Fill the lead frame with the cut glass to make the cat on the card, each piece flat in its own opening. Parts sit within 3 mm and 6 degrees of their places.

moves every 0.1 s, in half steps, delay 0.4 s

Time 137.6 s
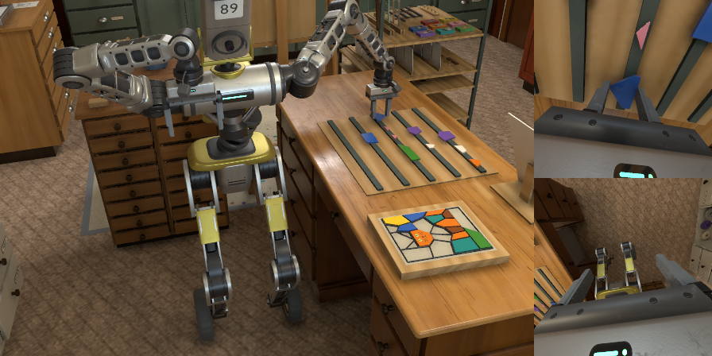C533 R450647537500600500403500478110e380606546 L598724704500600500403500477045e556615677

L529494375
L530500372
L530500372
L530500372500502500500
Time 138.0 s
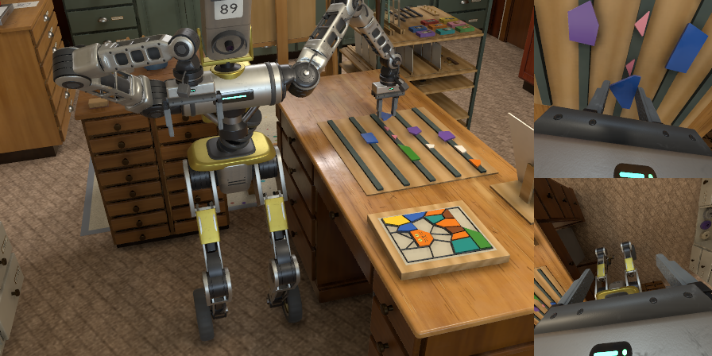C533 R450647537500600500403500478110e380606546 L603717686500600500402500478045e561606666

L528500373
L525500372
L521500370
L511502368e521500421
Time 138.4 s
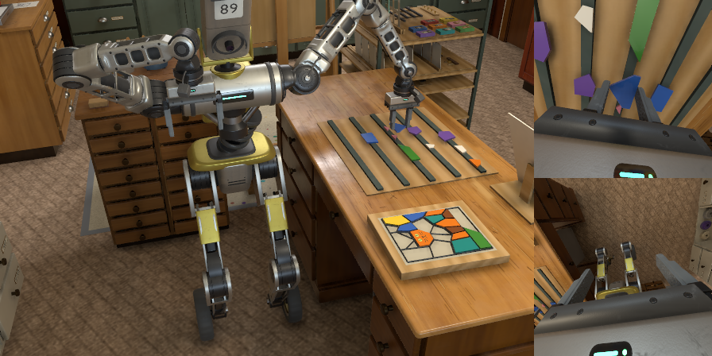C533 R450647537500600500403500478110e380606546 L609717658500600500402500478045e570602650

L504500368e516500419
L493498368e508498422
L484498368497502499500e501498423
L474500372
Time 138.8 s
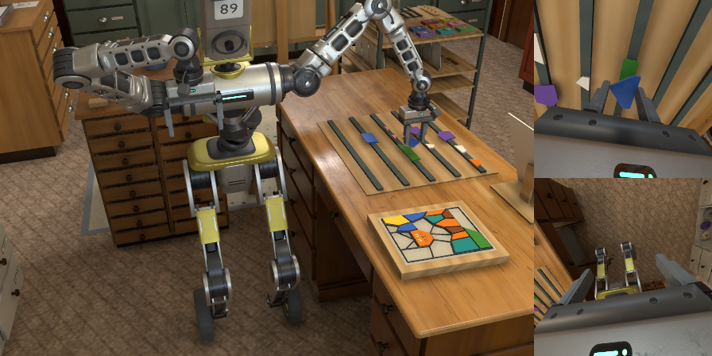C533 R450647537500600500403500478110e380606546 L615717630500600501402500479045e576602633

L466500374500502500500
L454498377e487500429
L444498380e488504447
L435498385e492506458
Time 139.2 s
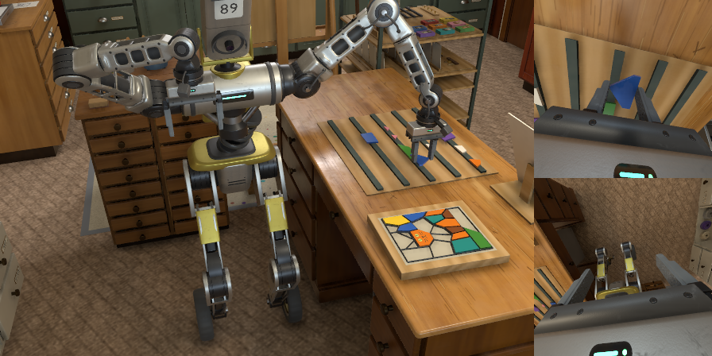C533 R450647537500600500403500478110e380606546 L612717601500600500402500479045e577602616

L430500391498502501500e494510462
L423500395e494512462
L420500398e496516461
L426498409e498518464
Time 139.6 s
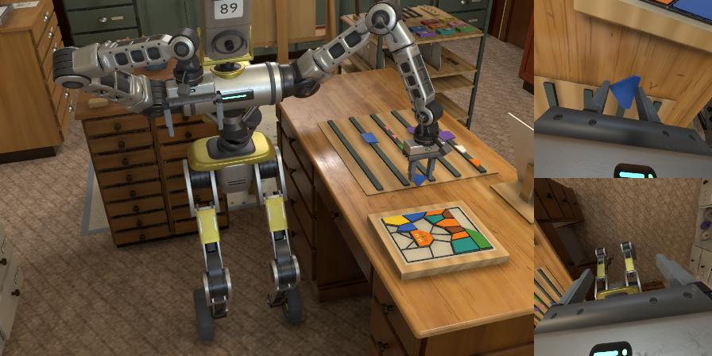C533 R450647537500600500403500478110e380606546 L602718575500600501402500480045e574603602

L436498422e501522469
L452498442e503520477
L471498462e505516488
L485500483e504508495
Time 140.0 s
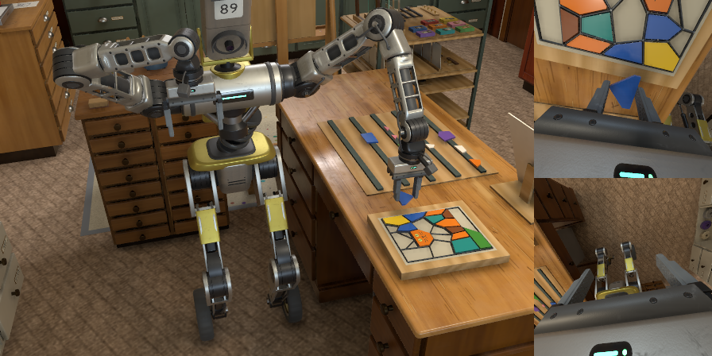C533 R450647537500600500403500478110e380606546 L586718552500600501402500481045e573606593

Le503502501
L500500500
hold
hold
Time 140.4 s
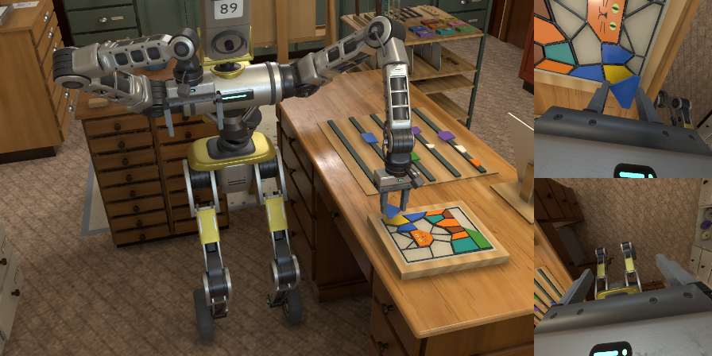C533 R450647537500600500403500478110e380606546 L577717541499600501402500481045e573609589

B509500500
B525500500
B540500500
B546500499
B542500499
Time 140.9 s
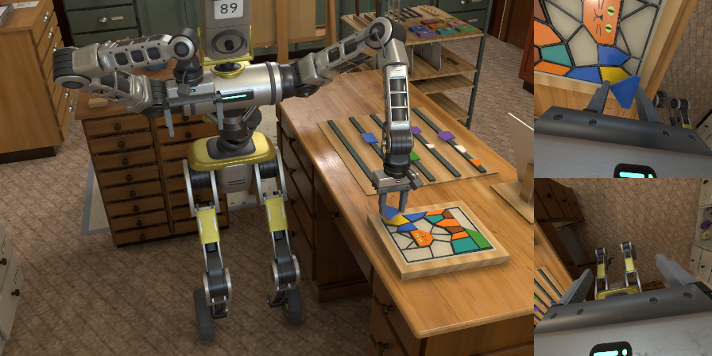C533 R450647537500600500403500478110e380606545 L576717541499600500402499481045e574609588

B530500499
B513500500
hold
hold
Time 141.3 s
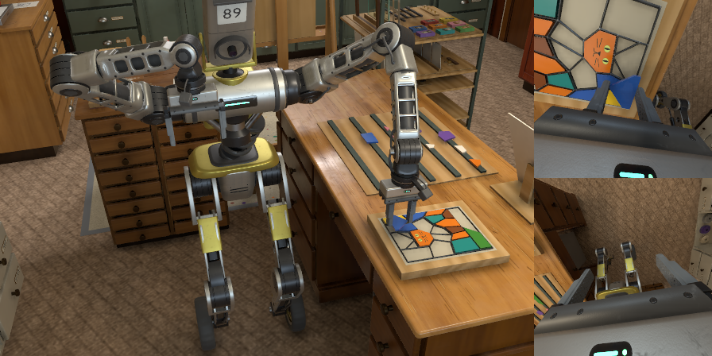C533 R454647521500600500402500478110e384606528 L580718524499600500402499481045e578609571

hold
hold
hold
hold
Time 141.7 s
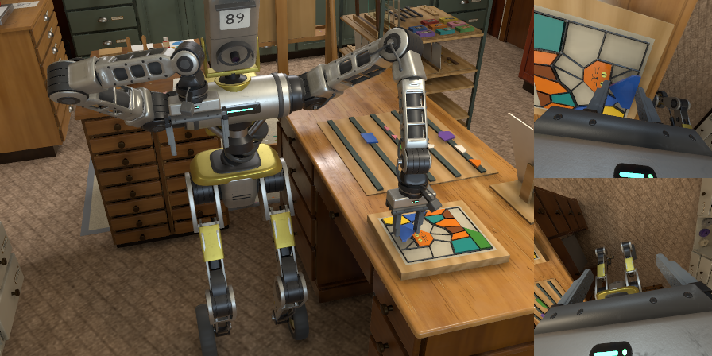C533 R455647516500600500402500478110e385606525 L581717519499600500402499481045e578609567

L500510500
L499518498e509516495
L501518497e512518497
L502512499e510514501
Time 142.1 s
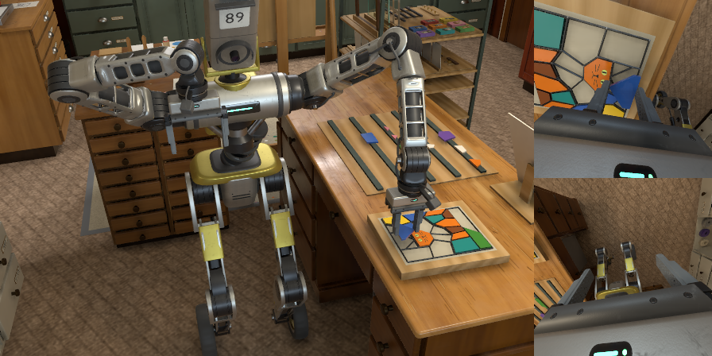C533 R455647516500600500402500478110e385606525 L581717519499600500402499481045e578609568

L500508500e509510504
Le508508507
hold
hold
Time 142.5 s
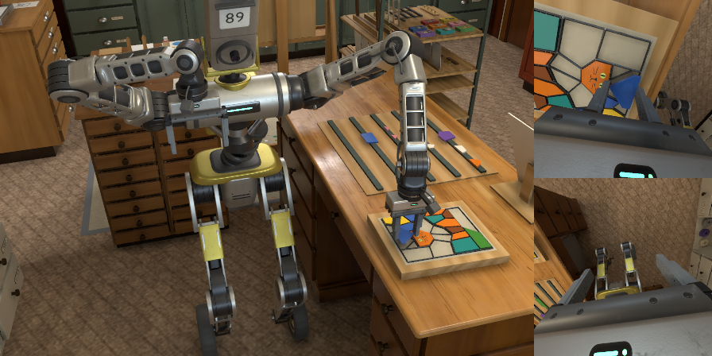C533 R455647516500600500402500478110e385606525 L581721518499600500402499481045e580613567

L500498500
hold
hold
hold
L500504500
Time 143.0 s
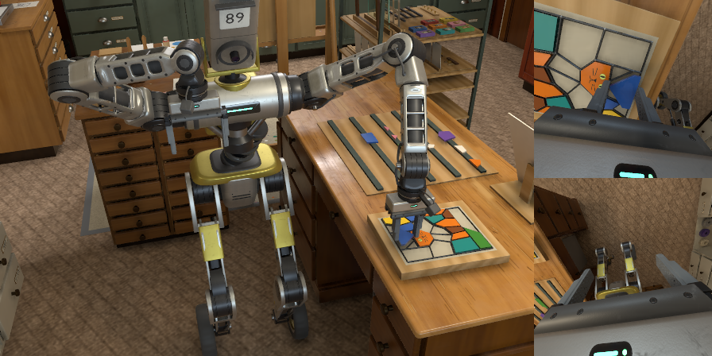C533 R455647516500600500402500478110e385606525 L581721518499600500402499481045e581614568

L500510500e508510502
L499512498e511514503
L500510500e511514503
L500506500e510510506
L500504500499500498505e508508507
hold
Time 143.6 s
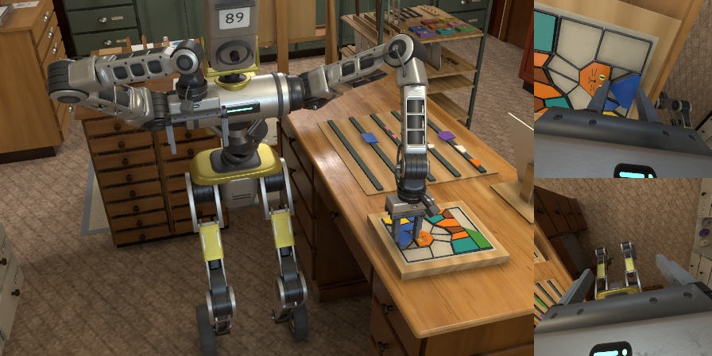C533 R455647516500600500403500478110e385606525 L581723518499600500402499481045e583615568

hold
hold
hold
hold
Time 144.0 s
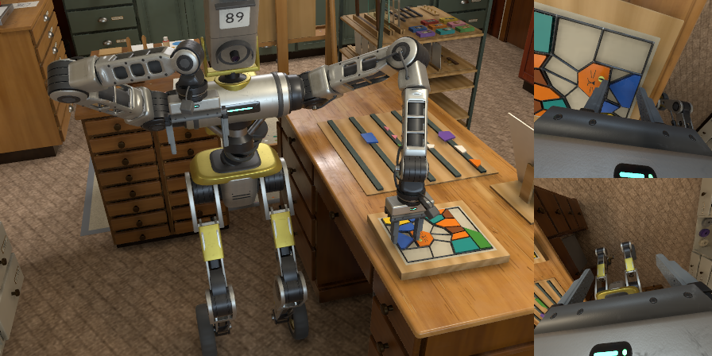C533 R455647516500600500402500478110e385606525 L581724518500600500402500481050e584617569

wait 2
L500486500e508500514
L502474503e514500529
L516472519500490500500
L532480539501480502518
L551484560500468500500
L566490577500458500500
